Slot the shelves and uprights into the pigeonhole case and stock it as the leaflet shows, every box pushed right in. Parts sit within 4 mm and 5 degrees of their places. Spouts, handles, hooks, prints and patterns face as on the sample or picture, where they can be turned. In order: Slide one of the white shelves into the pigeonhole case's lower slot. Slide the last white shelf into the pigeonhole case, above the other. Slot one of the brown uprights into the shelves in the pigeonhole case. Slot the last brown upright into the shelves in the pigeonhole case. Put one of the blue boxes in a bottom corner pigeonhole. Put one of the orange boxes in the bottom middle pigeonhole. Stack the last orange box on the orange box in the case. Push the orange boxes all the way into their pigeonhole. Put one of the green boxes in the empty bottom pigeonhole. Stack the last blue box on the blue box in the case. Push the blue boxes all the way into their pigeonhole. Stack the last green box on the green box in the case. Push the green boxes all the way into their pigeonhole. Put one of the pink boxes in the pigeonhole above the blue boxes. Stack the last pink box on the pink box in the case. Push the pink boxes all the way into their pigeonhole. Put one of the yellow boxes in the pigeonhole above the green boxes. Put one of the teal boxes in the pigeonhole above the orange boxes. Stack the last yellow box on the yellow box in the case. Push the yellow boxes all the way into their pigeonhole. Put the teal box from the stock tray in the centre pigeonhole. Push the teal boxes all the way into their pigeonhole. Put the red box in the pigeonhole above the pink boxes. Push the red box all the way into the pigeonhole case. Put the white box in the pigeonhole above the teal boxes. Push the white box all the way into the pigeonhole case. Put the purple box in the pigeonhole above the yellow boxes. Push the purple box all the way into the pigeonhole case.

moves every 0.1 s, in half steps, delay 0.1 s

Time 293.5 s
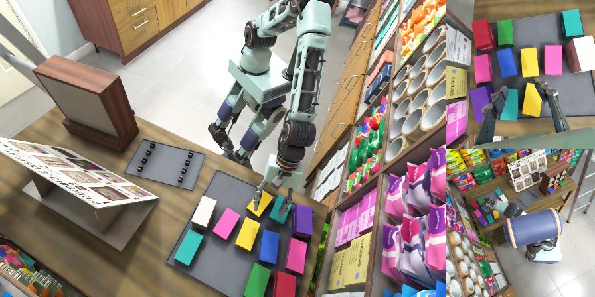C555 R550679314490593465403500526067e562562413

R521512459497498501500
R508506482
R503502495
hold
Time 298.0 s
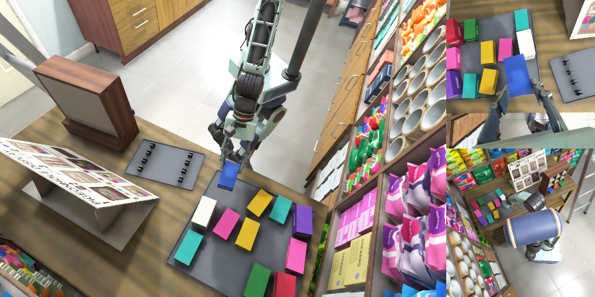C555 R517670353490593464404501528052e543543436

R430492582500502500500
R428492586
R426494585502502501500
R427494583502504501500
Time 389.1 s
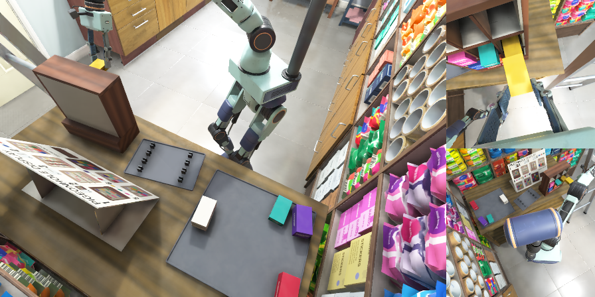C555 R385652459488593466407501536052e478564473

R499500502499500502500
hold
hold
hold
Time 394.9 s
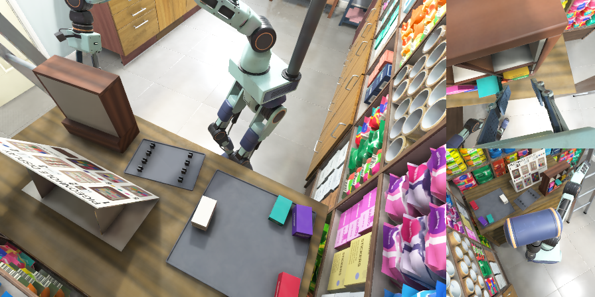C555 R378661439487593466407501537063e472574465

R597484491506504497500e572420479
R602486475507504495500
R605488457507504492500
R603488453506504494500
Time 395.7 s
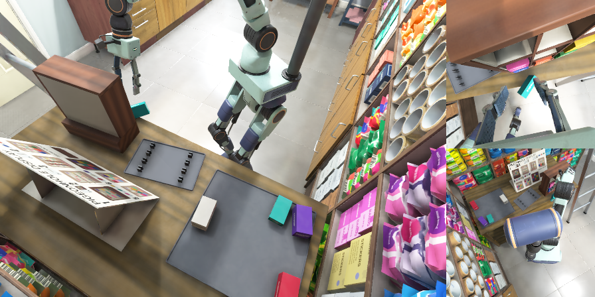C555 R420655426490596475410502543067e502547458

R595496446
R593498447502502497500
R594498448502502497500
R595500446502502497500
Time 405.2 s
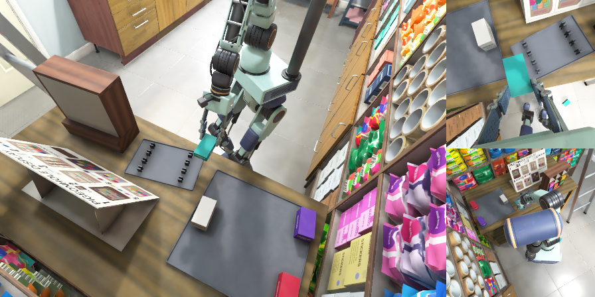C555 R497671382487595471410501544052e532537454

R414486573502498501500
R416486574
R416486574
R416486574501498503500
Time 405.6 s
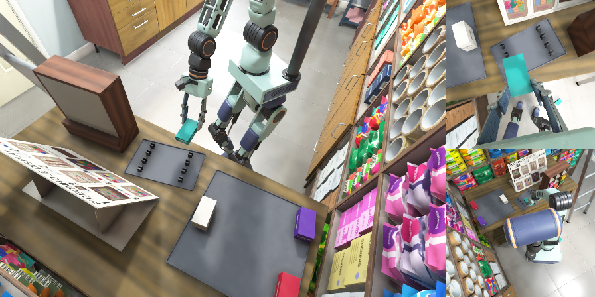C555 R479668398488595472410501543052e527536463

R416486574
R418488575499498502500
R418488575499498502500
R418488575499498502500
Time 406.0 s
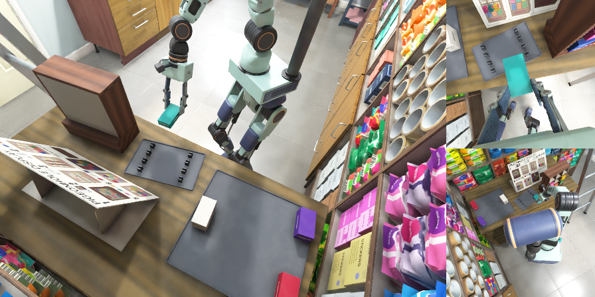C555 R462665414488595471409501541052e523536469

R416488574499498502500
R416488574498498503500
R417488572496498502500
R416488570
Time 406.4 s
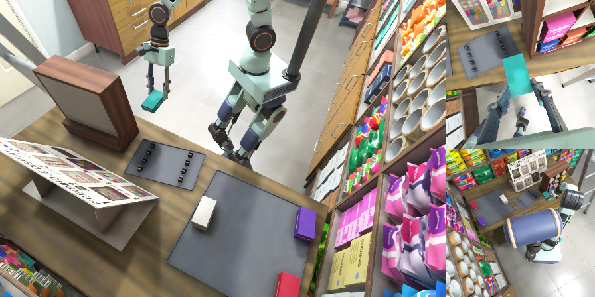C555 R444662430487594469408501540052e516538473

R415490569499498502500
R411490567499498502500
R408488560499498502500
R406488548499498502500
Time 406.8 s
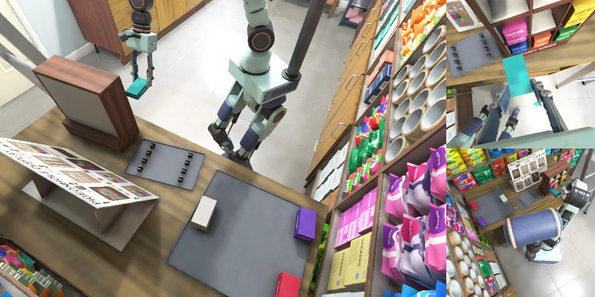C555 R425660445488594467408501538052e505543479

R404490519
R411492491499500502500
R437496469
R469498466499500502500
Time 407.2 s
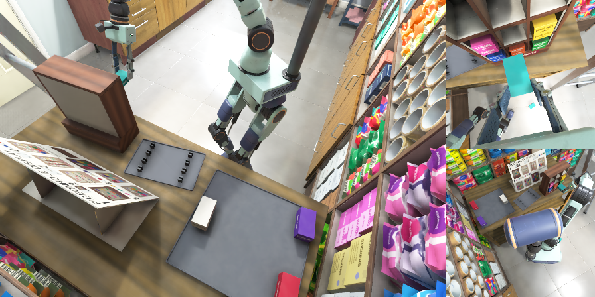C555 R405658451488593466407502537052e492551480

R491498476
hold
hold
R500500500499500502500
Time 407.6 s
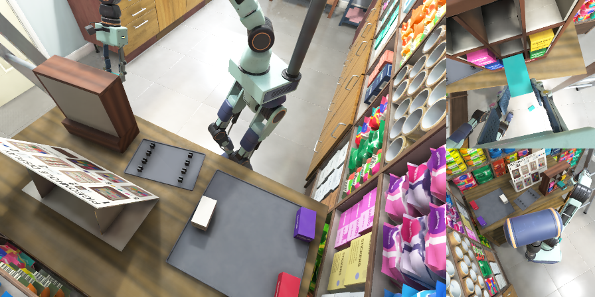C555 R401658446488593466407501537052e489554479

hold
hold
hold
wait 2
R496502486
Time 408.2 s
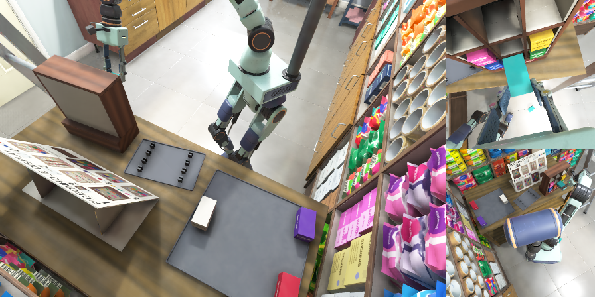C555 R401658446487593465407501537052e489554479

R491504472
R484504456498502499500
R478502446
R477500439
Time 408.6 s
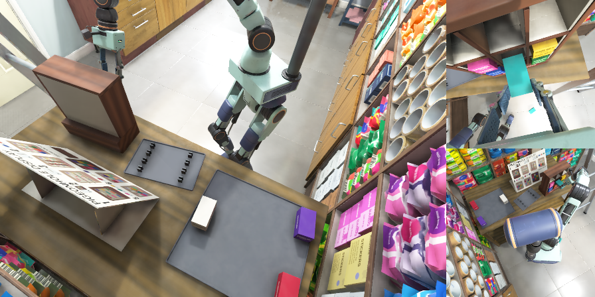C555 R398658439487593465407502537052e487555476

R479500440
R483502453
R489508471
R494510487
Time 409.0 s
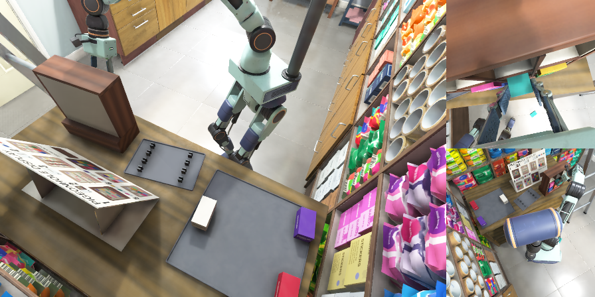C555 R394659428488593465407502537052e483560471

R498508496
R500504500
hold
hold
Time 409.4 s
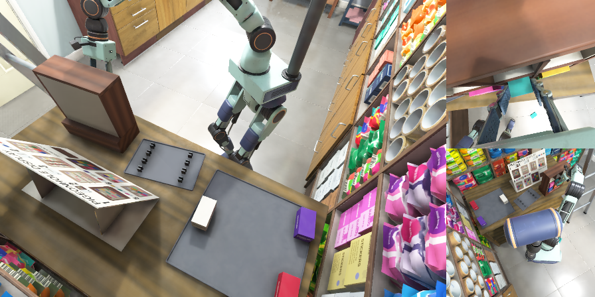C555 R393661427487593465407501537052e482561470

R500500500500500500515
hold
hold
hold
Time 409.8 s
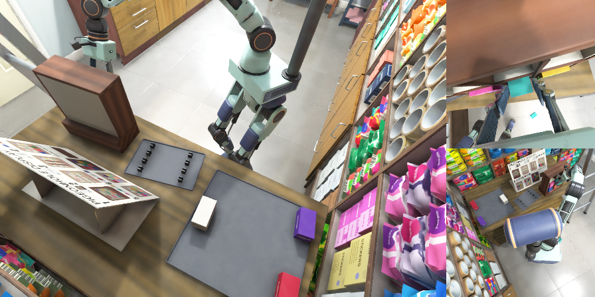C555 R393661427487593465407501537065e482561470

hold
hold
R501484505
R505466515501500498500
R518446533506504497500
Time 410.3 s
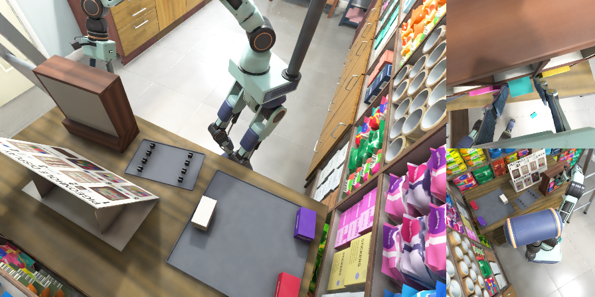C555 R393660427487593465407501537067e482560470

R530442552513510494500
R550462570519514488500
R563498582523518483500
R570522586526520483500
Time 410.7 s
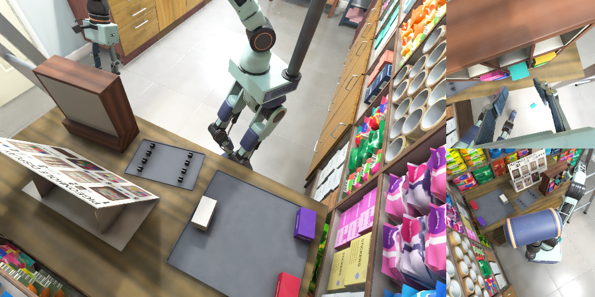C555 R400649437490596473410502543067e490553471

R571530585528520484500
R571536582528520484500
R569540581528520484500
R568544578526520483500
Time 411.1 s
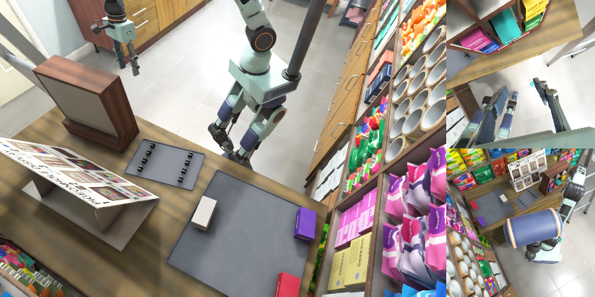C555 R415655456499600493418503557067e497548470

R567542573526520483500
R551534557521514487500
R531522534514508492500
R516512516507504495500
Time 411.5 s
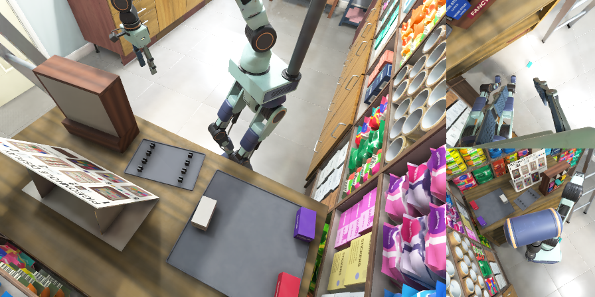C555 R429663471510599510427500568067e498548468

hold
hold
hold
hold
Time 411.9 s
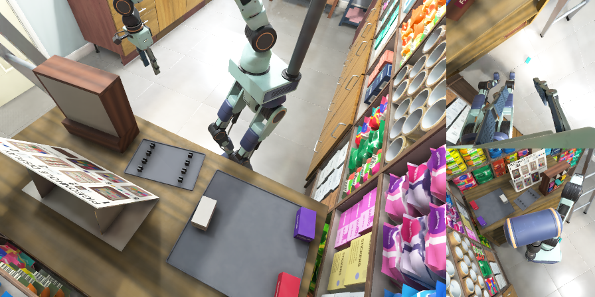C555 R431664473512598513428500569067e497548467

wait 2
R503514506499502502503
R506532513498506503500
R513558526497510505500
R517578535495512509500
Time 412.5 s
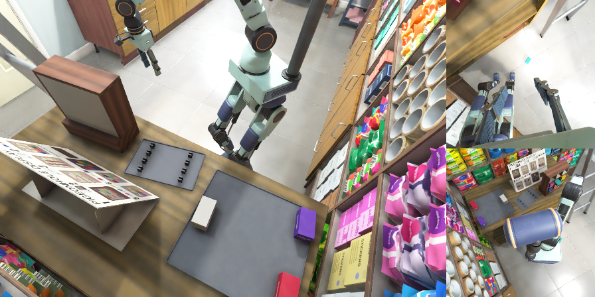C555 R431667474511599512429499571070e497548468

R521590540494514510500
R523592541496516511500
R521592540496516511500
R520594541496516511500
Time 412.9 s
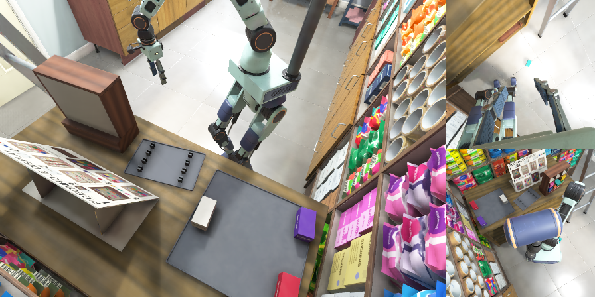C555 R436686482505600508437497578070e492551471

R522594542494516510500
R522592542494516510500
R522592542496514511500
R522594542497514510500
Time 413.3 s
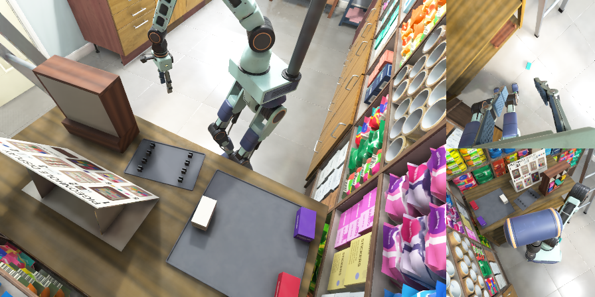C555 R441707491498600504447496585070e483559479

R522594542497516510500
R522596542496516511500
R522594542496516511500
R524594543494516510500
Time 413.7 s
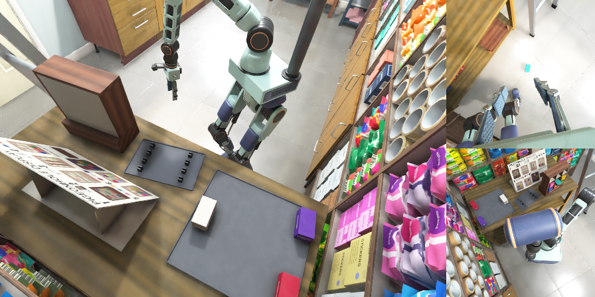C555 R446727500491600502458495591070e474572493

R519592543494514510500
R521594544496516511500
R522594542496516511500
R524592543496516511500
